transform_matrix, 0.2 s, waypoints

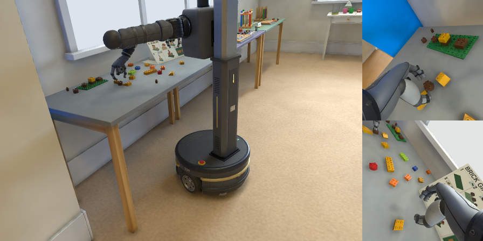R 469 -123 903, 0 0 -100, 70 71 0, 46, tips 15 16 124, 23 77 126, 6 77 125, -10 40 66, -21 40 59. L 391 413 809, 0 0 -100, -8 -100 0, 46, tips 15 -16 125, 24 -77 126, 6 -77 125, -10 -40 66, -21 -39 60. Base. Camera -1044 1208 1266, 67 -60 -44, -69 -72 -6
right matrix: -0.712 0.702 -0.003 0.469 0.702 0.712 -0.003 -0.123 0.000 -0.004 -1.000 0.903; gripper: 0.046; thumb: 0.015 0.016 0.124; index: 0.023 0.077 0.126; middle: 0.006 0.077 0.125; ring: -0.010 0.040 0.066; little: -0.021 0.040 0.059
left matrix: 0.997 -0.077 0.002 0.391 -0.077 -0.997 -0.001 0.413 0.002 0.001 -1.000 0.809; gripper: 0.046; thumb: 0.015 -0.016 0.125; index: 0.024 -0.077 0.126; middle: 0.006 -0.077 0.125; ring: -0.010 -0.040 0.066; little: -0.021 -0.039 0.060
base: 0.000 0.000 0.000

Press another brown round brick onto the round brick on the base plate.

right matrix: -0.712 0.702 -0.003 0.469 0.702 0.712 -0.002 -0.123 0.000 -0.004 -1.000 0.903
left matrix: 0.997 -0.077 0.001 0.391 -0.077 -0.997 -0.003 0.413 0.002 0.003 -1.000 0.809
